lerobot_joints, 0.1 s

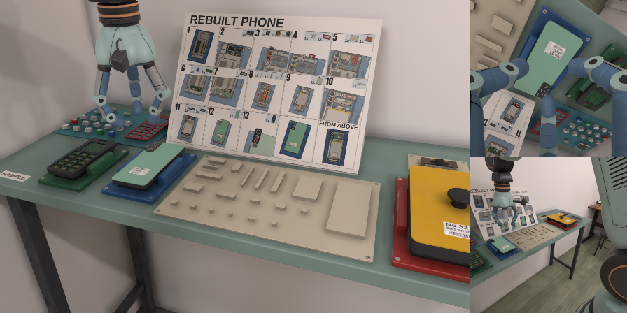R joints -9 11 99 -2 59 -84, 446 71 145, 1 0 -100, -8 100 0, 46, tips 0 -31 146, 27 15 146, -27 15 147. Torso joints 211. Camera -39 -345 397, 79 38 -48, 42 -91 -2
{"j1.pos": -9.3, "j2.pos": 10.6, "j3.pos": 99.5, "j4.pos": -2.0, "j5.pos": 59.4, "j6.pos": -84.3, "grip.pos": 32, "thumb_x.pos": 0.0, "thumb_y.pos": -31.0, "thumb_z.pos": 146.3, "index_x.pos": 26.7, "index_y.pos": 15.3, "index_z.pos": 146.3, "middle_x.pos": -26.6, "middle_y.pos": 15.0, "middle_z.pos": 146.7, "t1.pos": 211.3}

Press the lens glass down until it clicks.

{"done": true}
